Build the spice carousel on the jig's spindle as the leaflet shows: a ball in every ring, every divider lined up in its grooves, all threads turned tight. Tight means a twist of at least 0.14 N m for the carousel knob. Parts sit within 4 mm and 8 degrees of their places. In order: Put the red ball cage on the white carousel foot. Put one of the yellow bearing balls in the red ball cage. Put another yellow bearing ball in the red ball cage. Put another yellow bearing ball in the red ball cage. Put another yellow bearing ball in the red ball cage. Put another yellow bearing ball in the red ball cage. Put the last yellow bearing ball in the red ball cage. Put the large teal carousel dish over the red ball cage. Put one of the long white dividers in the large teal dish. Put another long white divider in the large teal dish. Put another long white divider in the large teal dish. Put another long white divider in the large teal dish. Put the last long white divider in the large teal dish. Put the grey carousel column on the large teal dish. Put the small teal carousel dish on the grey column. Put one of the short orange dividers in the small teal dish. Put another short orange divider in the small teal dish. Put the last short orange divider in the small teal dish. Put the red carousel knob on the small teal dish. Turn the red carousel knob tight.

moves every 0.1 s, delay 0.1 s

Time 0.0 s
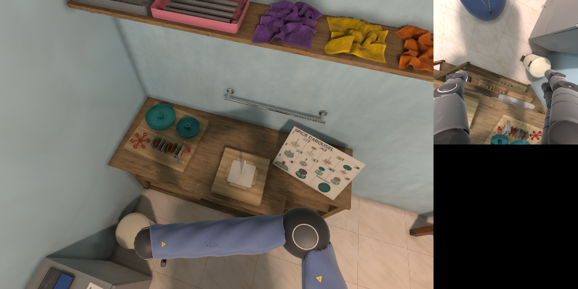C561 R448767272501600499400501499152t500408677i515590678m485590678e550646268

R500499499
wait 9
R499497499
R499492499e499494500
R500488499e500490500
R500489498e500492501
hold
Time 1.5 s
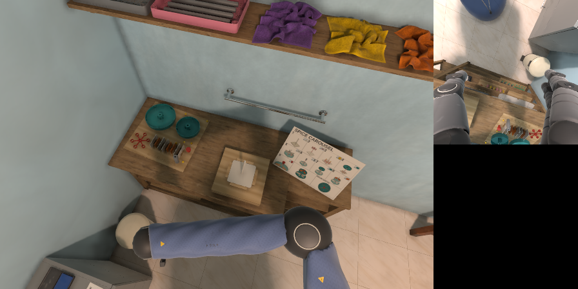C561 R448763272501600499400501499152t500408677i515590678m485590678e550643267

hold
hold
hold
hold
hold
B503501501
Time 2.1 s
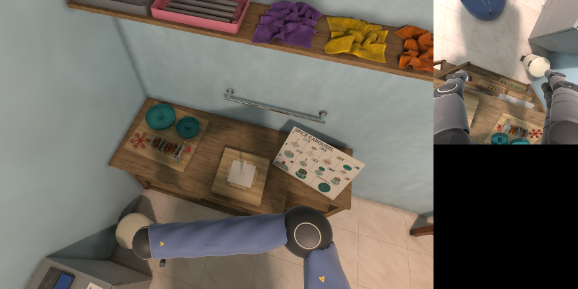C561 R448763272501600499400501499152t500408677i515590678m485590678e550643268

B507502502
B511503502
B515505503
B519506504
B523507505
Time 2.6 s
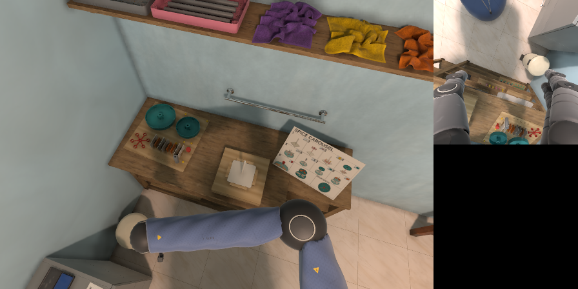C561 R444763278500600499400500498152t500408677i515590678m485590678e546643275

B527509505
B530510506
B533511507
B536511508
B539512508
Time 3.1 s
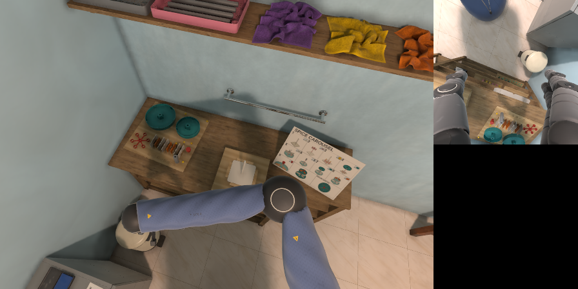C561 R434763293501600499400501496152t500408677i515590678m485590678e537643292

B542514509
B544515510
B546515510
B549516510
B550516510
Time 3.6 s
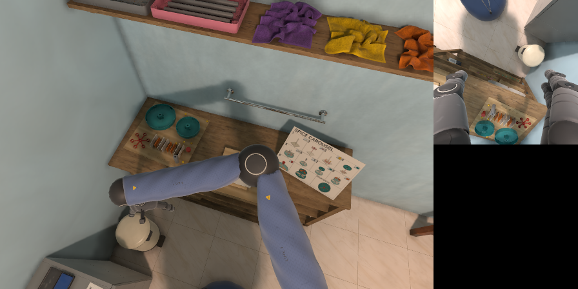C561 R419763313501600499400500492152t500408677i515590678m485590678e522643316

B550516511
B550516511
B551517511
B552517511
B551516511
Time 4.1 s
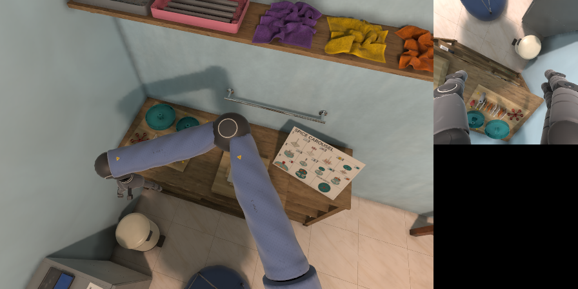C561 R402763336501600499401501488152t500408677i515590678m485590678e504643343

B551516511
B549516510
B548516510
B546515510
B546515510
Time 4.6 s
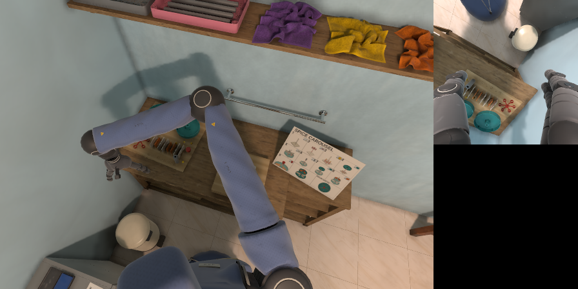C561 R384763357501600499401501484152t500408677i515590678m485590678e486643368

B543514509
B540513508
B538512508
B534511507
B531510506
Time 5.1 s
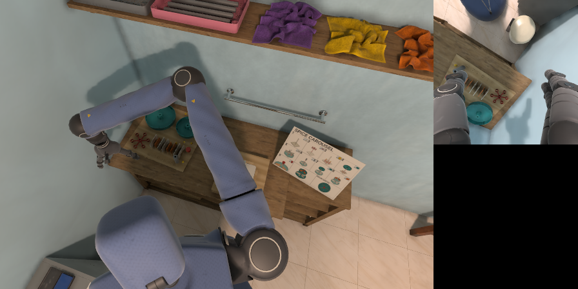C561 R369763374501600499402501481152t500408677i515590678m485590678e471643388

B528509506
B524508506
B520507504
B517505503
B513504503
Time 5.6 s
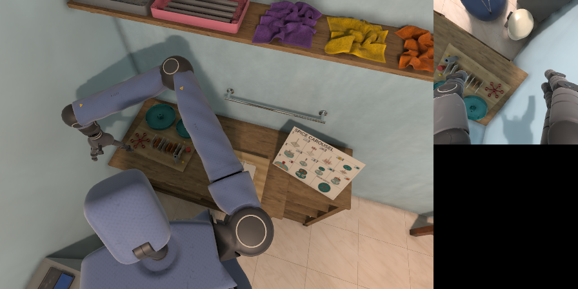C561 R360763384501600499402501479152t500408677i515590678m485590678e461643399

B509503502
hold
hold
hold
hold
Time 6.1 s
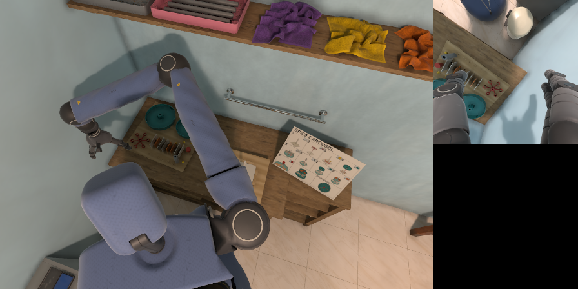C561 R359763385501600499402501479152t500408677i515590678m485590678e460643402

hold
R500501501t500501500i500499500m500499500
R500507504500502500500t500509500i500491500m500491500
R500515510500504500500t500512500i500488500m500488500
R500525518500506500500t500511500i500489500m500489500
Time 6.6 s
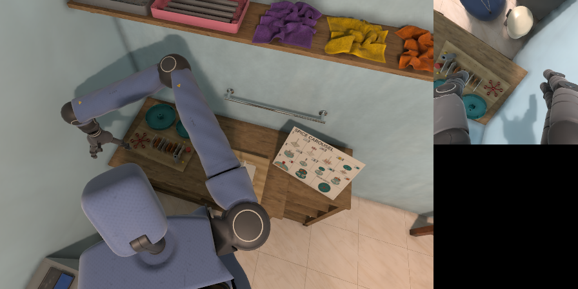C561 R359766387501600499402501482143t500416677i515582679m485582679e460645402

R501534524500509500500t500508499i500490499m500490499
R500540528501510501500t500506500i500489500m500489500e500530506
R500543530501511501500t500506500i500489500m500489500e500530505
R501544531501511500500t500506500i500488500m500488500
R501544531501511500500t500507500i500489500m500489500
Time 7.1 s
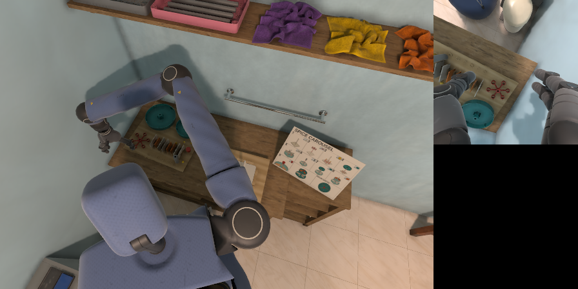C561 R359788403501600499400501500115t500428677i515565678m485565678e459661405

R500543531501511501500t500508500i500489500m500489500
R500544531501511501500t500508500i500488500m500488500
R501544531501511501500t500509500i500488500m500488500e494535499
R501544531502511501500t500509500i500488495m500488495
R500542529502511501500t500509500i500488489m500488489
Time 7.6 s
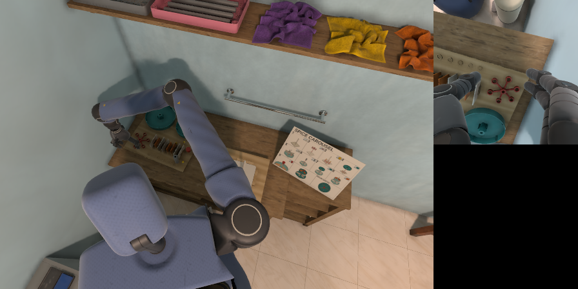C561 R360813420501600499402501521085t500440677i515547677m485547677e456680404

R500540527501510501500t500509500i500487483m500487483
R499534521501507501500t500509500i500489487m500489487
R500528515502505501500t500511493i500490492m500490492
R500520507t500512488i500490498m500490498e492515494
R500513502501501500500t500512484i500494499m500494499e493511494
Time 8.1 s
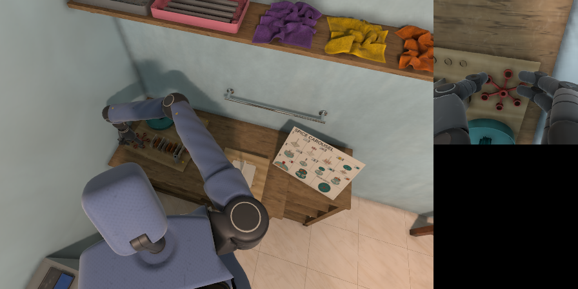C561 R360831431500600499405500533050t500457671i515529660m485529660e453694401

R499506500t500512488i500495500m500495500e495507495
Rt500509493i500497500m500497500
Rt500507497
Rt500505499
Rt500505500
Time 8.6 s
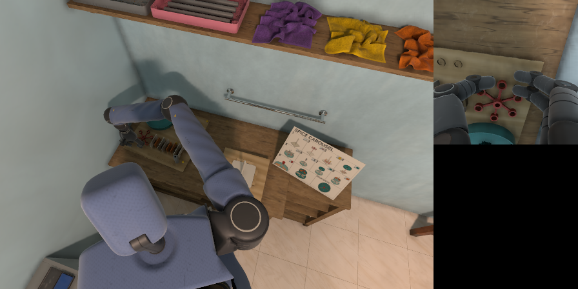C561 R360833431500600500405500533030t500471658i515524660m485524660e452696401

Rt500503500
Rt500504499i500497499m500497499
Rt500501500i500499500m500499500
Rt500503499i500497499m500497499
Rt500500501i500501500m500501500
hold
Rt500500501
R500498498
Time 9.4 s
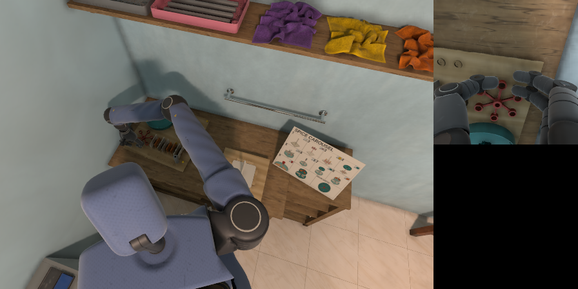C561 R360833431500600500405500533025t500475659i515523660m485523660e452695401

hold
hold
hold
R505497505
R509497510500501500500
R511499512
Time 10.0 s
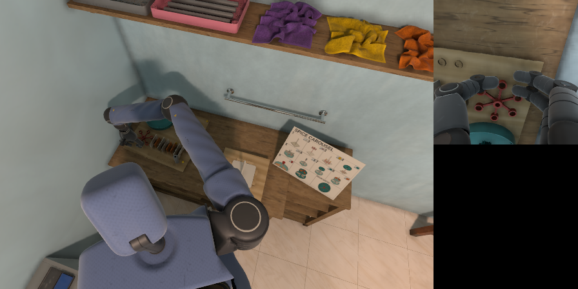C561 R361832433500600500406500533025t500476659i515523660m485523660e453695401

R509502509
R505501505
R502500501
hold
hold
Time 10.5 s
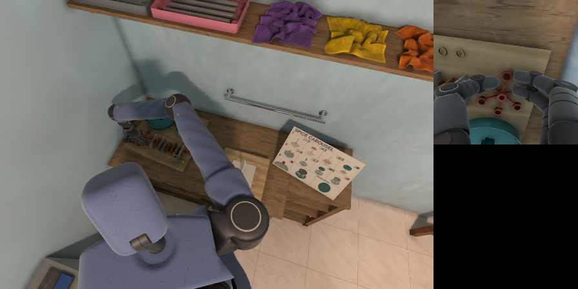C561 R364833436500600500406500534025t500476659i515523660m485523660e455696402

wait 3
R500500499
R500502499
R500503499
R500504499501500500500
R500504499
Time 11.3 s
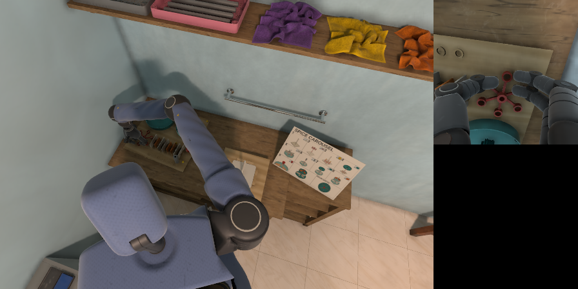C561 R364835436500600500406500533025t500476659i515523660m485523660e455697402

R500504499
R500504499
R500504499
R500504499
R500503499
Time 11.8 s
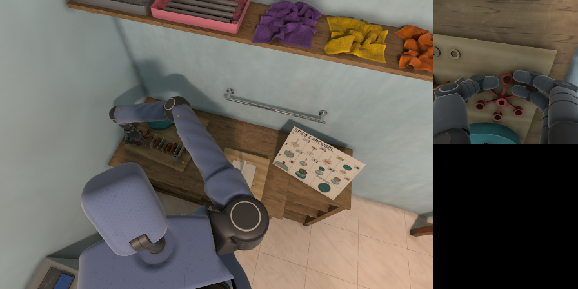C561 R364838436500600500406500533025t500476659i515523660m485523660e454699401

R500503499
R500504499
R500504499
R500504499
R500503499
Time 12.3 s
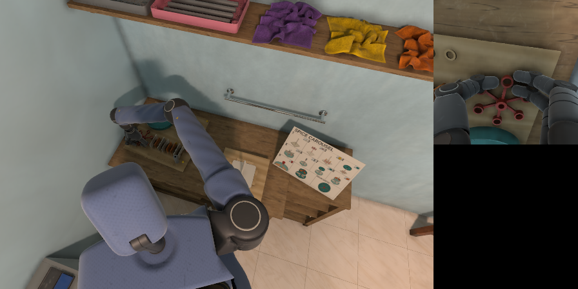C561 R364840436500600500406500533025t500476658i515523660m485523660e453701400

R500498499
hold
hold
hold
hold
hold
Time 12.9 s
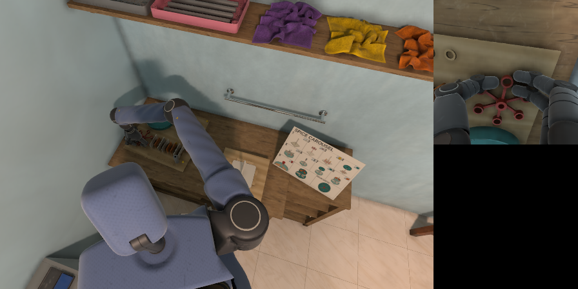C561 R364840436500600500406500533025t500476659i515523660m485523660e453701400

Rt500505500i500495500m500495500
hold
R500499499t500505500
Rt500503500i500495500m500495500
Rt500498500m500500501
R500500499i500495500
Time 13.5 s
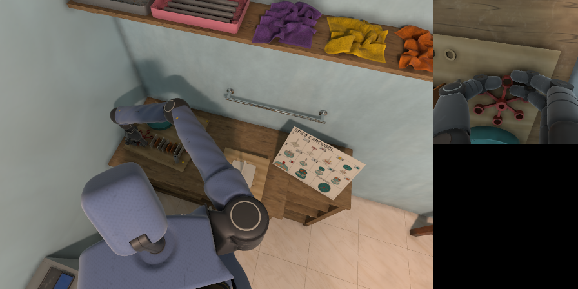C561 R364840436500600500406500533014t500481659i515517660m485518660e454701400

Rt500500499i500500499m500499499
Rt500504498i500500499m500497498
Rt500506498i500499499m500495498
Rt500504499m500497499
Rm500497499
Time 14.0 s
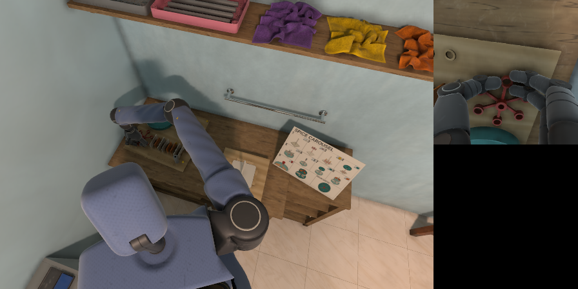C561 R364840436500600500406500533013t500481658i515516659m485517660e453701400

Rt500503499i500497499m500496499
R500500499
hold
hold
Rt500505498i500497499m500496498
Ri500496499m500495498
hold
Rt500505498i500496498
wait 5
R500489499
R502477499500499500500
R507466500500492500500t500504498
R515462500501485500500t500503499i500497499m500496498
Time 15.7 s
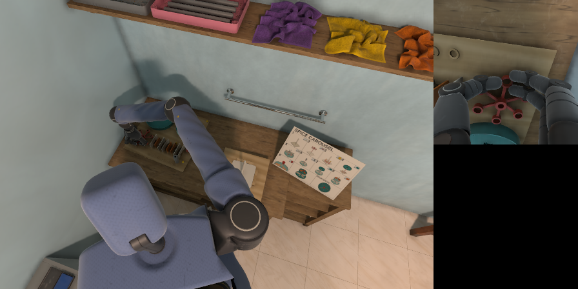C561 R365834436500600501405500531012t500481658i515515660m485517660e457695403

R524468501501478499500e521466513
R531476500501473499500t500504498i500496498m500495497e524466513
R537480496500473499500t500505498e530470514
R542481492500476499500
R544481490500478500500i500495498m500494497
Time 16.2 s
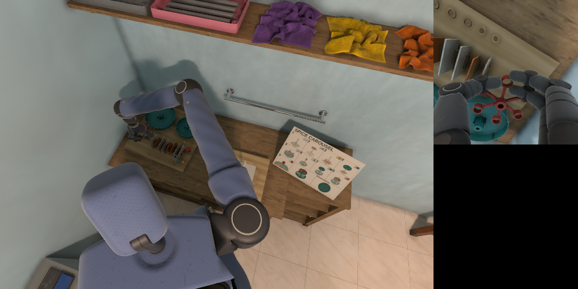C561 R380819436500600503401500488012t500481658i515515660m485517660e474676412

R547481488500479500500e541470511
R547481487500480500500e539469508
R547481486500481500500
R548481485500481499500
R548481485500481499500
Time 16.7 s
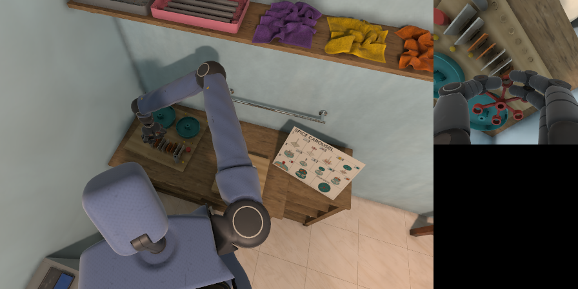C561 R406810429497600504413500452012t500482658i515515660m485517660e499659416

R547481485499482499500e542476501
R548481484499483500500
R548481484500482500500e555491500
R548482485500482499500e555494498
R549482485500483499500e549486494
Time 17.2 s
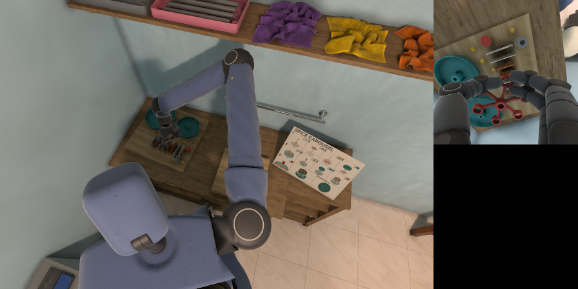C561 R432800421496600503434500425012t500482658i515515660m485517660e525649416

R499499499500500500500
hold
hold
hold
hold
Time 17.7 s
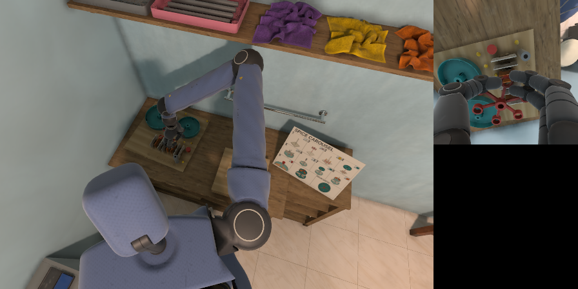C561 R435800420496600503437500423012t500482658i515515660m485517660e526649416

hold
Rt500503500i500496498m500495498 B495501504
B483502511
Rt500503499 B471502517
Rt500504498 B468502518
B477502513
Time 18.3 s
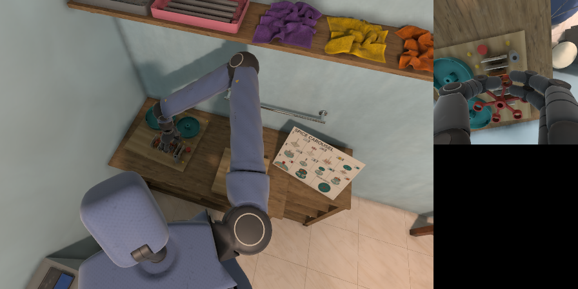C561 R429799408496600503440500420012t500481659i515515660m485516660e520649408

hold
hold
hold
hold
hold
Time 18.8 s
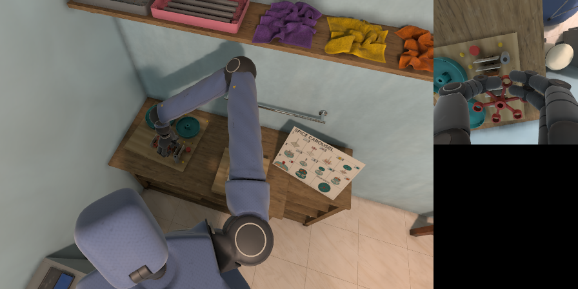C561 R427801406496600502441499419012t500481659i515515660m485516660e518650406

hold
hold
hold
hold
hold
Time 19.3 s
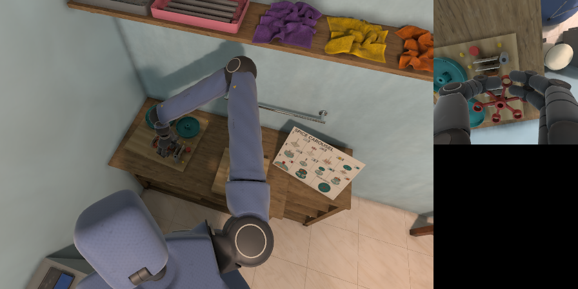C561 R427800405496600503441500419012t500481659i515515660m485516660e518649406

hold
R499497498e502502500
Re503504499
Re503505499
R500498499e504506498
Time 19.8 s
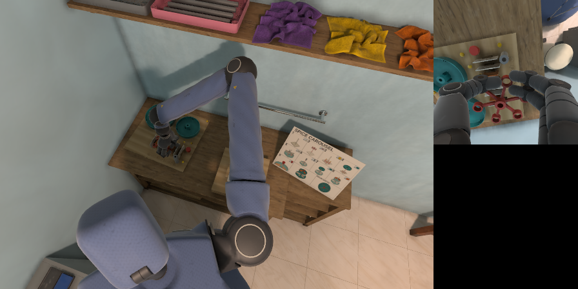C561 R427800405496600503441500419012t500481659i515515660m485516660e519650406

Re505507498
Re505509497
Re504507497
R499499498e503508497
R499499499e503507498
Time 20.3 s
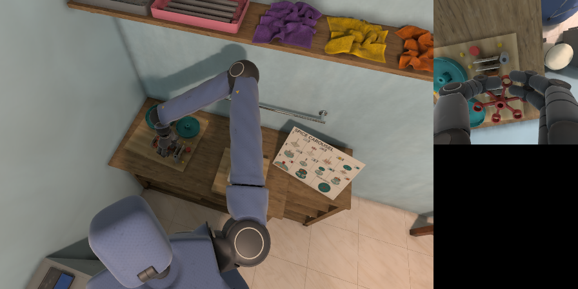C561 R427799405496600503441500419012t500481659i515515660m485516660e521653404

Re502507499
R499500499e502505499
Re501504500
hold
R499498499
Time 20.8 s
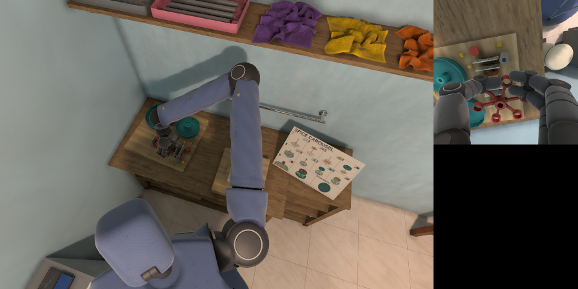C561 R427799405496600503441500419012t500481659i515515660m485516660e522654403

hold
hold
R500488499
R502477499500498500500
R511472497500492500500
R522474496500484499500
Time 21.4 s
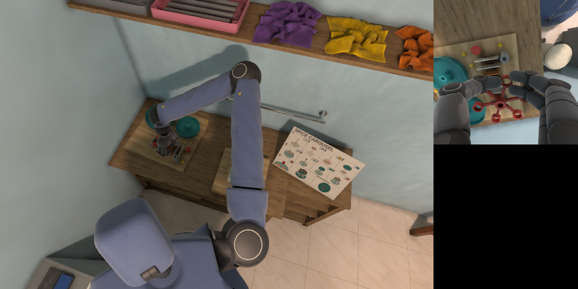C561 R428794405496600503443500418012t500481659i515515660m485516660e526649402

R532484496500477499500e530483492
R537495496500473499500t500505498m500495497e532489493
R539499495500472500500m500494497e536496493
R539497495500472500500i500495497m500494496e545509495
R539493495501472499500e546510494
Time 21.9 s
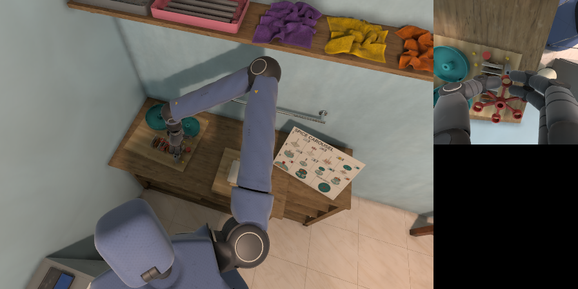C561 R447788403495600501485500401012t500481659i515515660m485516660e546645397

R540492495501472499500e547511492
R539491494500473499500e547511490
R539490494500473499500
R539488495500472499500e543501484
R539488495500472499500e545511484
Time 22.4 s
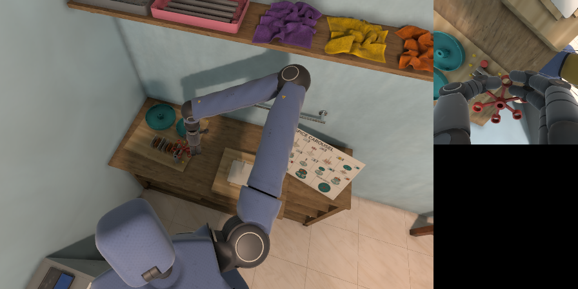C561 R469784401495600499537501407012t500481659i515515660m485516660e570647391

R539489495500473499500e545511483
R540489495501473499500e540503480
R539488495501473499500e537497478
R539488494500472499500e535499477
R539489494500473499500e535500476
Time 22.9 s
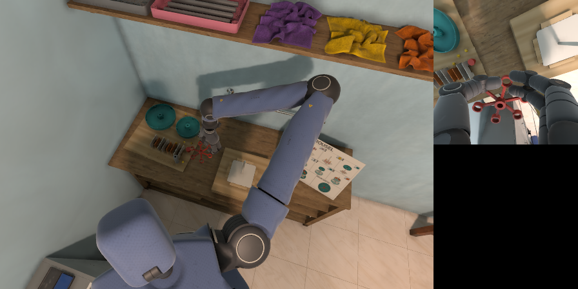C561 R491778398496600498578502438012t500481659i515515660m485516660e593648379

R539490495500473499500e535502475
R540491495500472499500e535504474
R539492495501472499500e533507474
R540493494501473499500e534508472
R539494494500473499500e533509472
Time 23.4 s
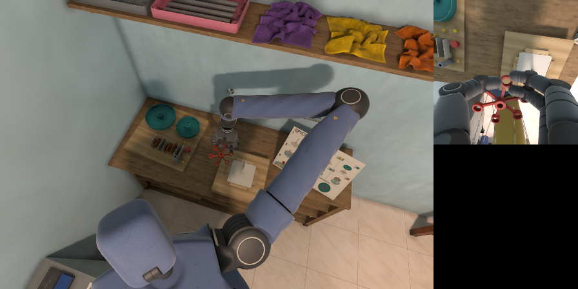C561 R513774396497600497599502485012t500481659i515515660m485516660e612651364

R539496494500473499500e531511472
R537497495500474499500
R531499495500479499500
R525502496501483498500
R515505498501489498500
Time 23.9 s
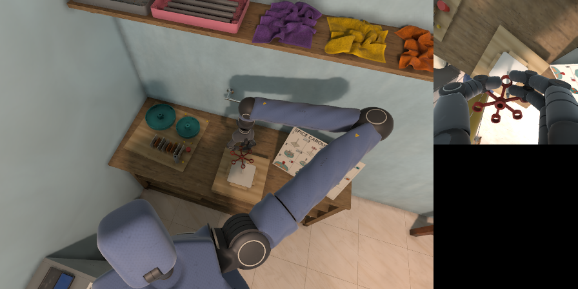C561 R533773393499600496595503530012t500481659i515515660m485516660e627657350

R506507499500495499500
R501505499i500496498m500495497
Rt500504498i500497498
hold
hold
